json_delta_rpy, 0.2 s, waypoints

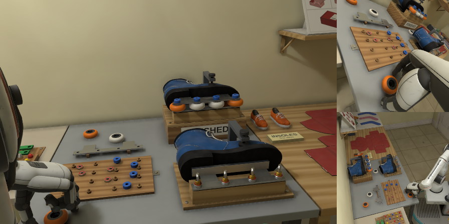R 376 173 21, 0 0 -100, 80 -60 0, 50, tips 22 17 177, 21 116 178, 9 62 105, -14 57 93, -31 55 84. Base. Camera -110 -239 516, 90 20 -38, 19 -98 -5

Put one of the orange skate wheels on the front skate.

{"arm": {"position": {"x": 0.2, "y": 0.6, "z": -0.5}, "rotation": {"roll": 0.1, "pitch": 0.1, "yaw": 0.0}, "grip": 0.34, "thumb": {"thumb_x": 0.0, "thumb_y": 5.0, "thumb_z": 0.0}, "index": {"index_x": 0.0, "index_y": -4.9, "index_z": 0.0}, "middle": {"middle_x": 0.0, "middle_y": 0.0, "middle_z": 0.1}, "ring": {"ring_x": 0.0, "ring_y": 0.1, "ring_z": 0.1}, "little": {"little_x": 0.3, "little_y": 0.0, "little_z": 0.1}}}
